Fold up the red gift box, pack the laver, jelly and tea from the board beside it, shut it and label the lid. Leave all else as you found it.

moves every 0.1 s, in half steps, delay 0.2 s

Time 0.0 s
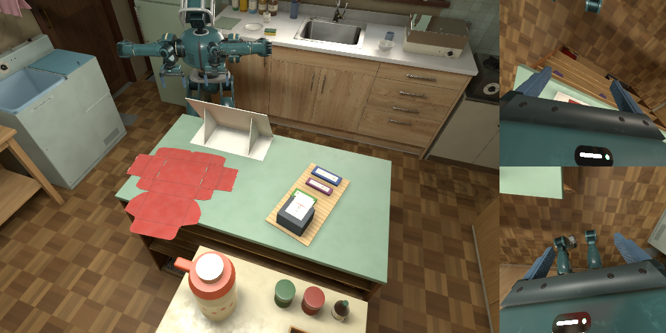C547 R383740631500600500400500503110e315697661 L447736630500600500600500497110e516694656

hold
R500496500 L500496500
R500484500e500484500 L500484500e500484500
R500466500e500466500 L500466500e500466500
R500454500e500456500 L500454500e500456500
R500450500e500454500 L500450500e498454501
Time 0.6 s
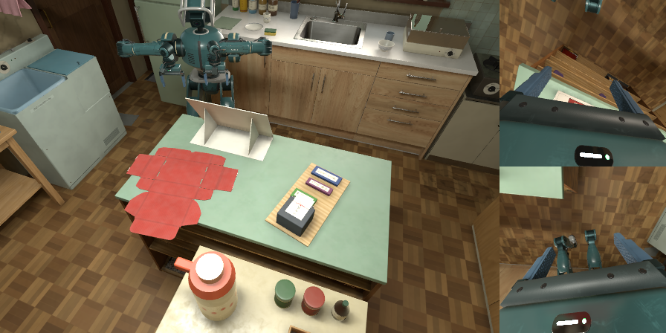C547 R383737631500600500400500503110e315696661 L447733630500600500600500497110e516693656

R500452500e502456499 L500452500e498456501
R500454500e500456500 L500454500e500458500
R500458500e500458500 L500458500e500458500
R500458500e500458500 L500458500e500458500
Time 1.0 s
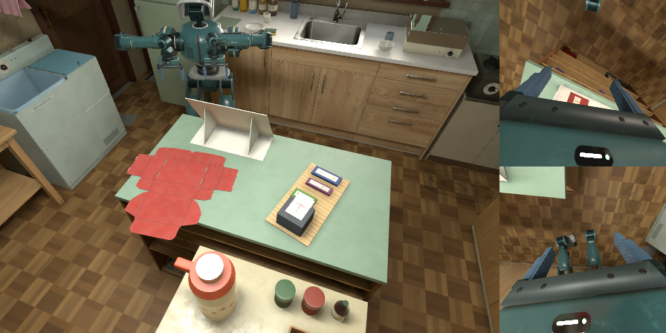C547 R383727631500600500400500503110e315686661 L447723630500600500600500497110e516683657

R500460500e500458500 L500460500e500458500
R500466500e500460500 L500466500e502460499
R500476500e499468498 L500476500e502468499
hold
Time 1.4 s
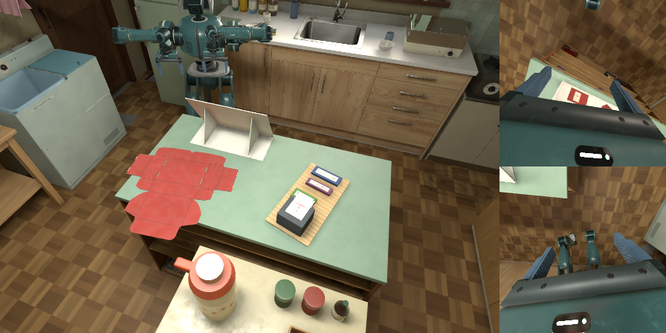C547 R383718631500600500400500503110e315677661 L447714630500600500600500497110e516673657

hold
hold
hold
hold
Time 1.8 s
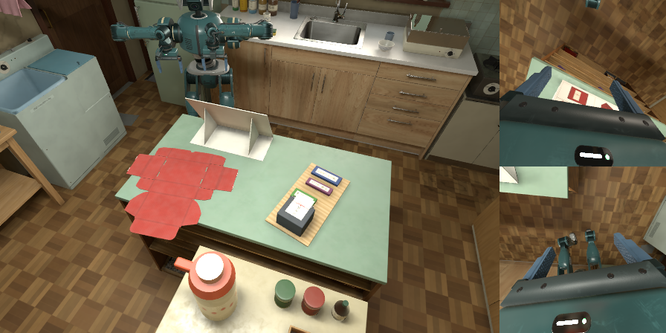C547 R383716631500600500400500503110e315673661 L447712630500600500600500497110e516670656

hold
B501499501
B501496503
B502493504
B503491506
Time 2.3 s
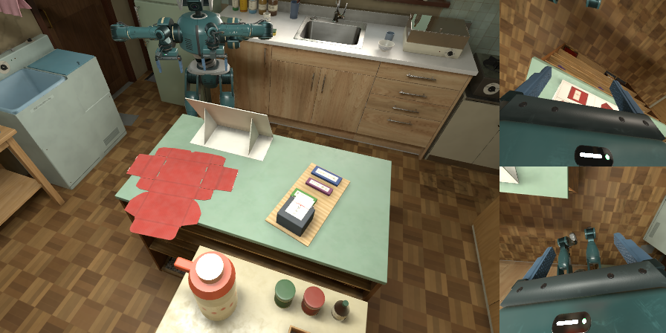C547 R383716631500600500400500503110e315673661 L447712630500600500600500497110e516669656

B505489507
B506487509
B506485510
B507483512
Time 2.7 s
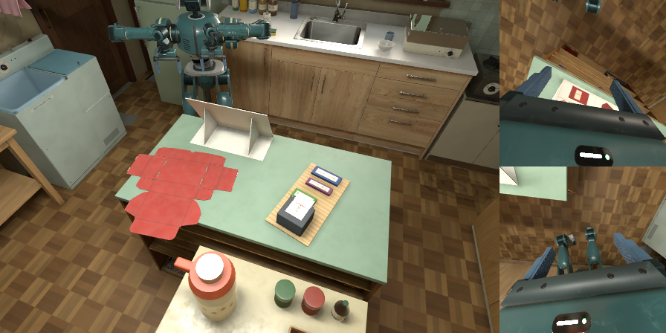C547 R381716629500600500400500501110e313673658 L444712629500600500600500499110e514669657

B508481513
B509478515
B509477516
B510475517
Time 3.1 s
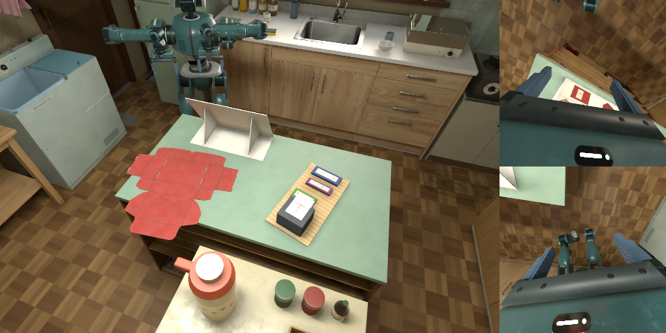C547 R377716624500600500400500497110e308673652 L440712627500600500600500503110e509669657

B511473518
B512471520
B513470521
B513469521
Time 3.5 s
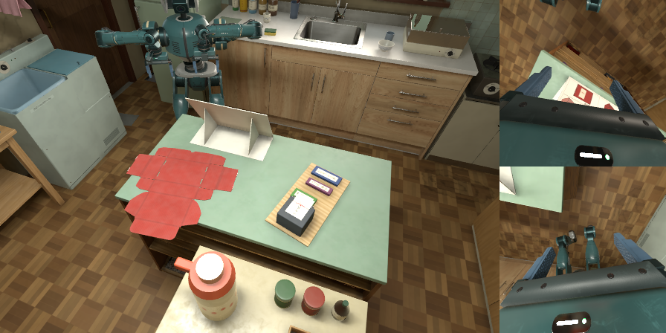C547 R371716618500600500400500492110e301673642 L434712624500600500600500508110e501669658

B514467522
B514465524
B515464525
B515463525
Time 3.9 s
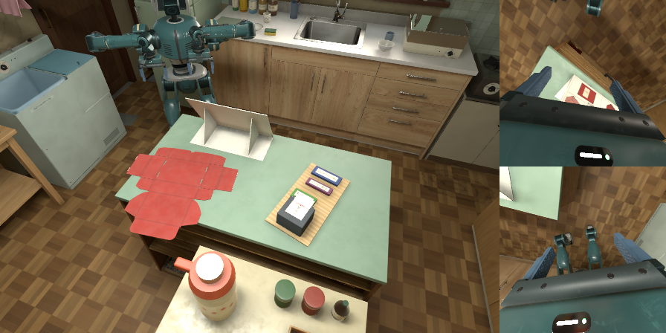C547 R365715610500600500401500485110e293673629 L427712620500600500599500515110e492669658

B516462525
B516462526
B516461527
B516461527
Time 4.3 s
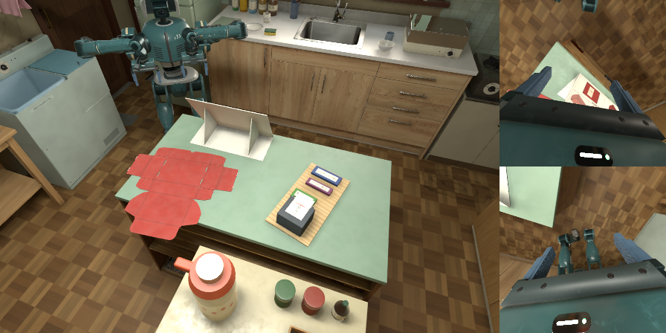C547 R357716599500600500403500477110e285673614 L419712615500600500597500522110e481669658

B517460527
B517460527
B517460527
B517460527
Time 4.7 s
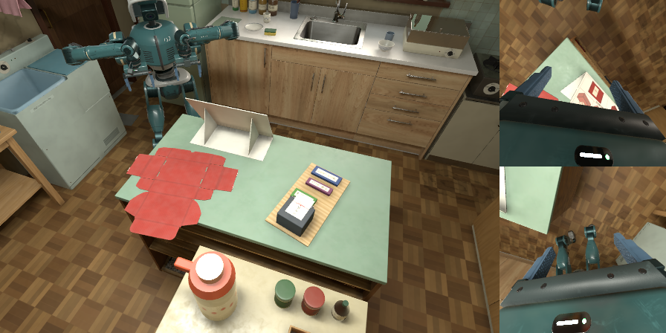C547 R351716588500600500405500470110e278673596 L411712608500600500595500530110e470669656

B517461527
B517461528
B516461527
B516461526
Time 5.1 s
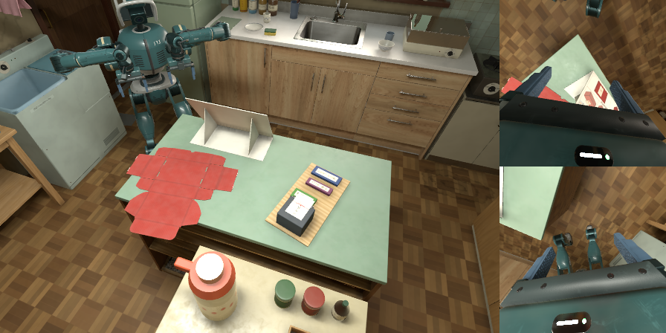C547 R346716576500600500408500462110e272673578 L404712601500600500592500538110e458669653

B516462526
B516463526
B515464524
B514465523
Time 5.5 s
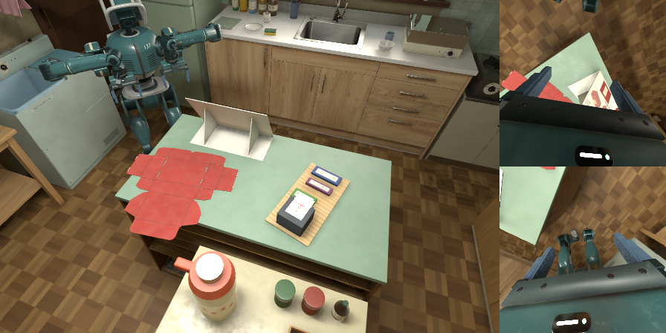C547 R341716564500600500411500454110e268673560 L397712593500600500589500545110e447669650

B514467523
B513468522
B513469521
B512470520
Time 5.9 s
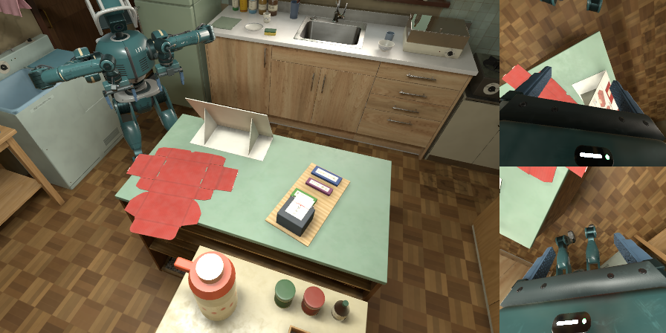C547 R338716554500600500414500449110e265673543 L393712587500600500586500551110e438669646

B512472519
B511474518
B510476517
B509478515
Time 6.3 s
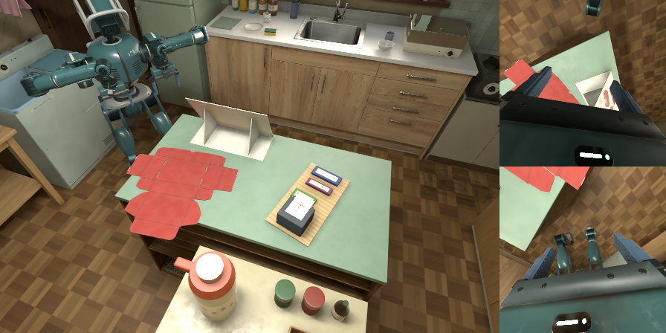C547 R336716543500600500418500443110e264673529 L388712580500600500582500557110e430669643

B508480513
B507482512
B506484511
B505486510
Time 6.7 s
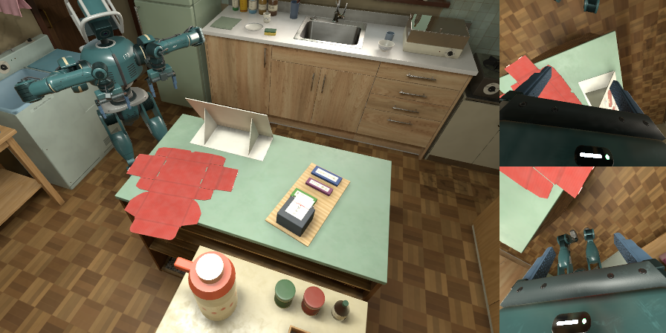C547 R335716536500600500420500440110e263673518 L385712575500600500580500560110e424669639

B505488508
B504490507
B503493505
B502496503
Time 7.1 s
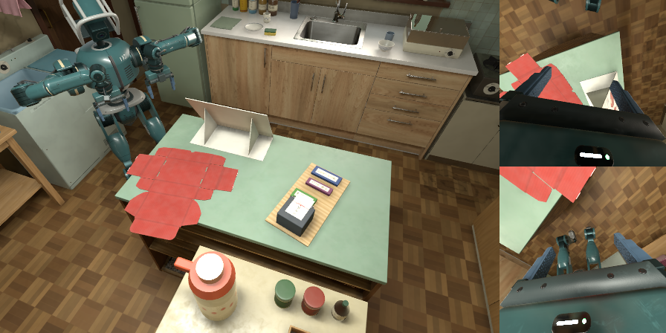C547 R335716532500600500422500437110e263673512 L384712572500600500578500562110e420669637

B501498501
B501498501
B501497502
B503494505
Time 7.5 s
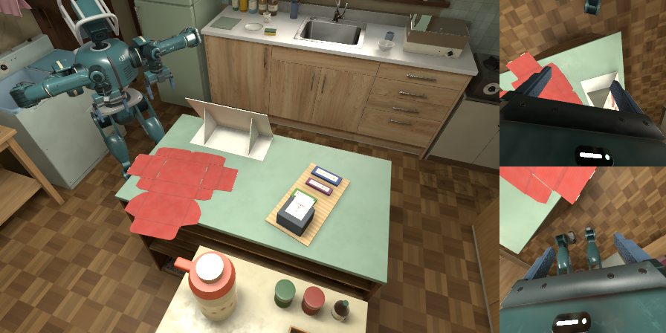C547 R335716531500600500422500437110e264673509 L383712571500600500578500563110e419669637

B505490507
B507487510
B508484512
B510481514
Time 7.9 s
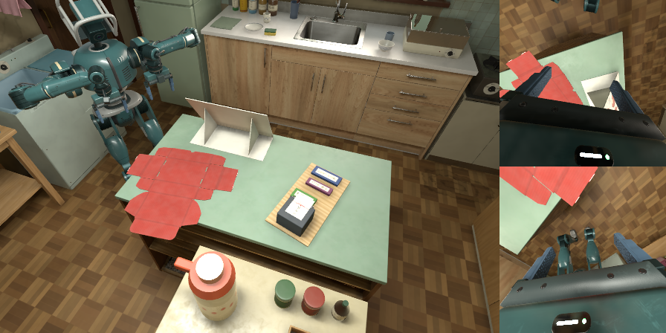C547 R335715528500600500424500436110e264673506 L383712570500600500577500564110e418669636

B511478516
B513476518
B514473520
B515471521
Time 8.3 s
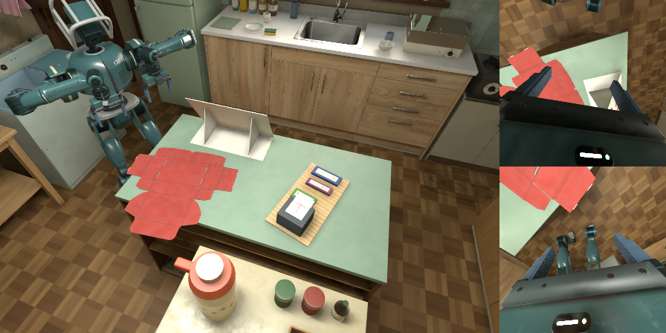C547 R335716521500600500426500432110e266673497 L381712565500600500574500568110e414669633

B516469523
B518467525
B518466525
B519464526
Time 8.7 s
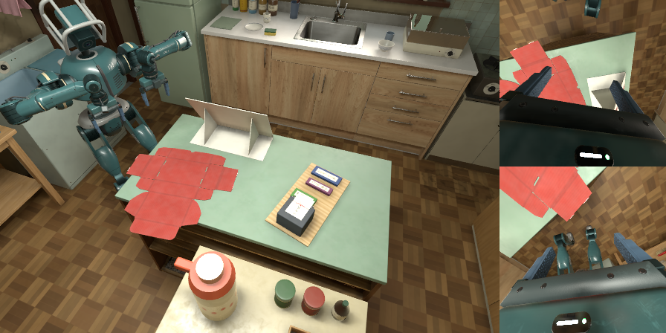C547 R337715510500600500431500427110e269673482 L380712557500600500569500573110e408669627

B520463528
B521463528
B521462529
B521461529
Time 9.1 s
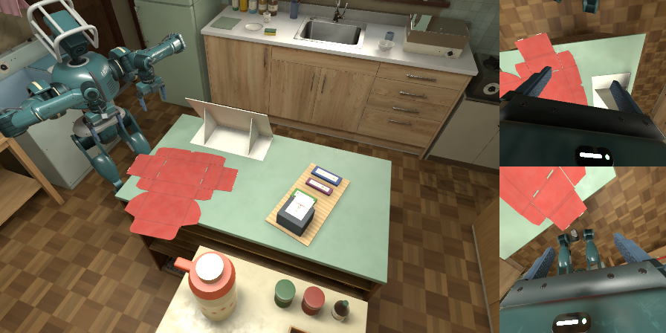C547 R340716497500600500437500422110e274673464 L379712547500600500563500578110e401669620

B520462529
B521461529
B520462528
B520463528
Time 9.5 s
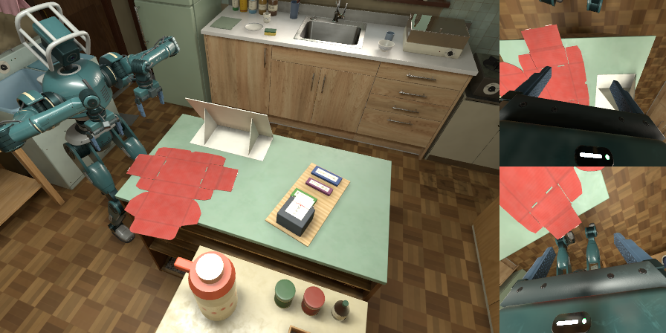C547 R344716484500600500444500417110e281673445 L378712537500600500556500583110e394669611

B520463528
B519464527
B518466525
B517468524
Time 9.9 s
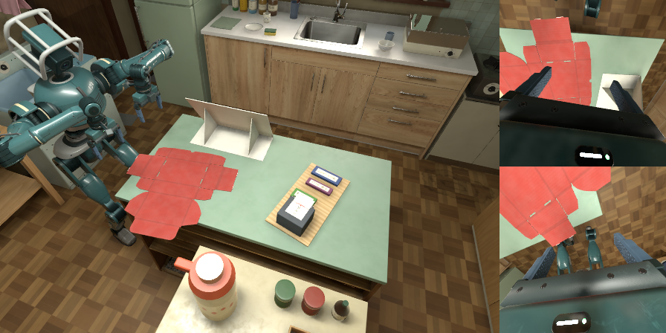C547 R349716471500600500452500412110e290673427 L379712527500600500548500588110e388669602

B517469523
B515471521
B514473520
B512477518
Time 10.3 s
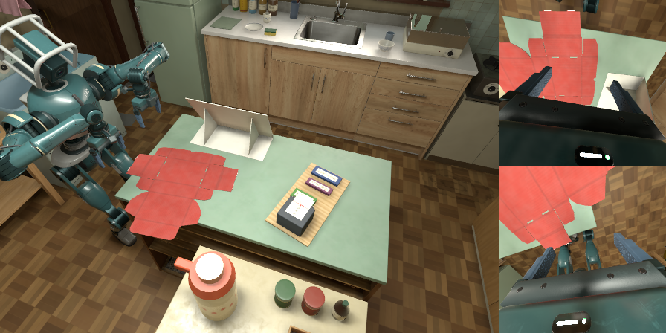C547 R355716461500600500458500409110e299673412 L380712519500600500542500591110e384669594

B511479516
B510482513
B508485511
B506487509
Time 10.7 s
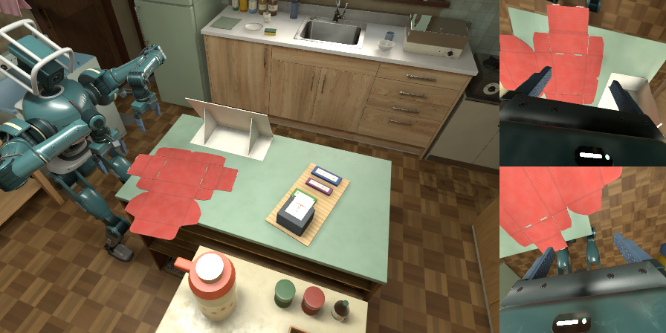C547 R359716454500600500463500407110e306673402 L381712513500600500537500593110e381669588

B504490507
B503494505
hold
hold
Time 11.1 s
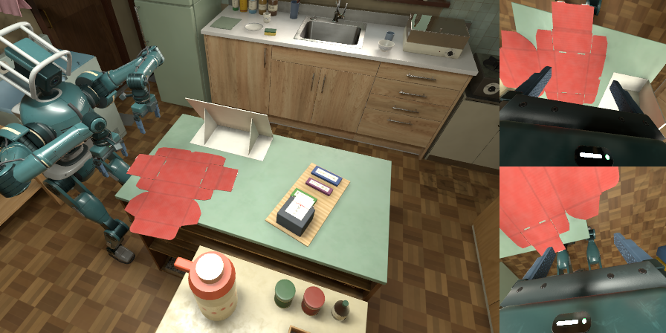C547 R361716450500600500465500406110e310673396 L382712510500600500535500594110e380669585

hold
hold
hold
hold
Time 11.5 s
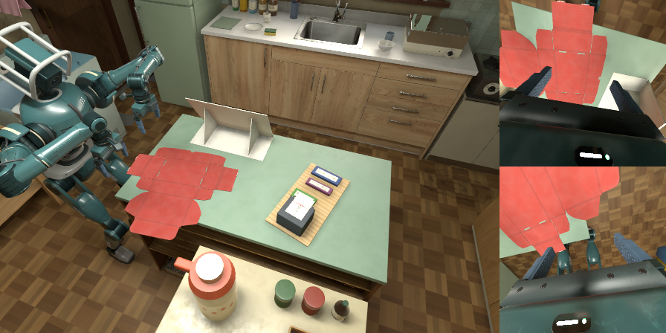C547 R361716450500600500465500406110e311673396 L382712510500600500535500594110e380669584

hold
L502500496499500498500
L509502489496500498500
L517504482492502496500
L526506473489502491500
L535506465487502487500
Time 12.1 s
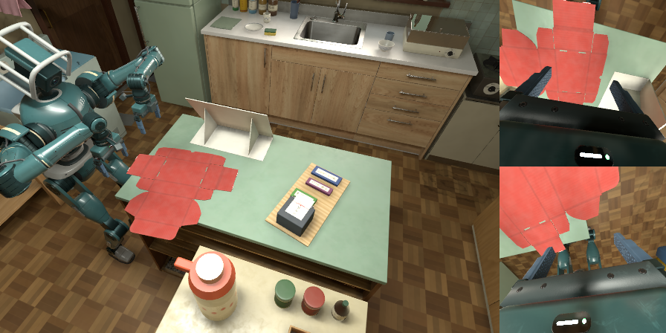C547 R361716450500600500466500406110e311673396 L383712509501600498535501594110e380670584

L542506455483502485500
L551504447480504480500
L560502441476506475500
L565500435475508473500
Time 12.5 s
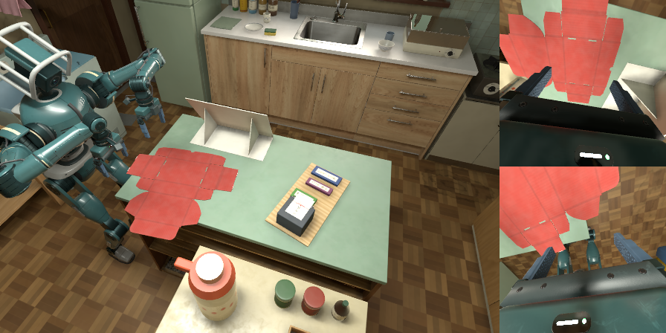C547 R361716450500600500465500406110e311673396 L390713502509599488536508593110e381671582

L571496429473510470500
L576490426471512467500
L579484424469514460500
L580478421470518455500e512530478
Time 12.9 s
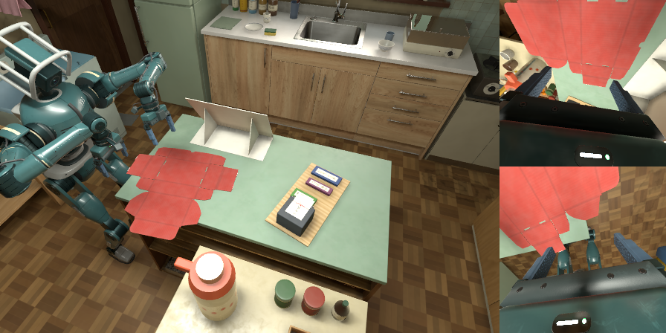C547 R361716450500600500465500406110e311673396 L404713488526592470544516588110e383675578

L577472420474520453500e512536475
L575466422473522448500e512540475
L565462424474524446500e511540476
L554460426478526441500e508538476
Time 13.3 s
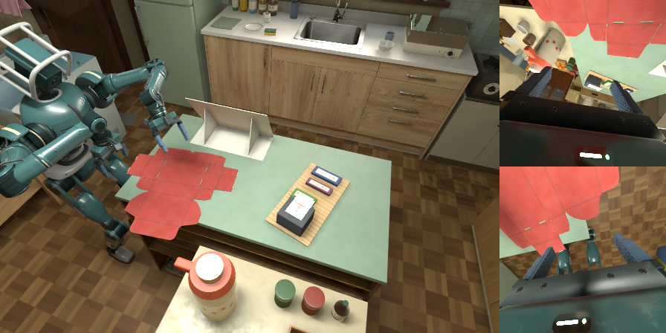C547 R361716450500600500465500406110e311673396 L421708471546571448560518578110e385681573

L542460426481530438500e507540474
L528466429484532436500e507548474
L513470432488534434500
L495482434493536431500
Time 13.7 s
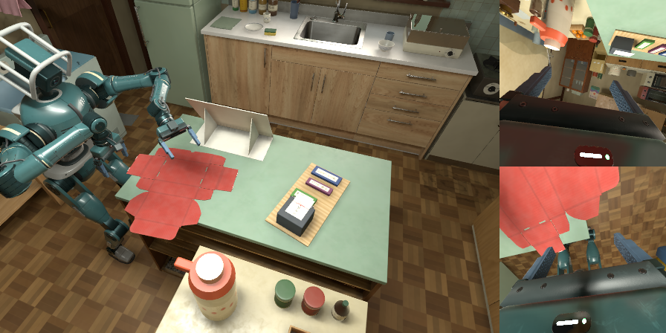C547 R361716450500600500465500406110e311673396 L433700454557539428578501563110e387689567

L479494439497536430500
L465508444501538430500
L469516456509532427500
L482520469518524421500
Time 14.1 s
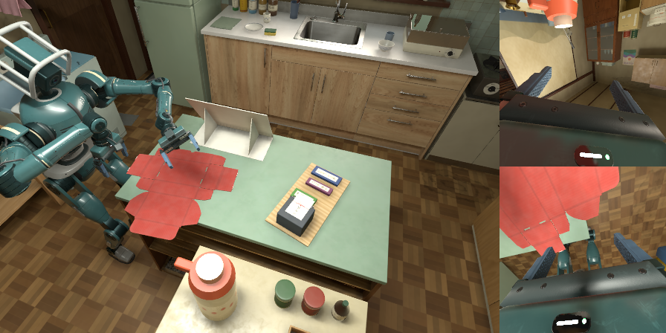C547 R361716450500600500465500406110e311672395 L433696440548507412583463542110e388699561

L497522481524518417500
L505530485530514415500
L507542488534512418500e498506482
L506552491538514420500e498508482
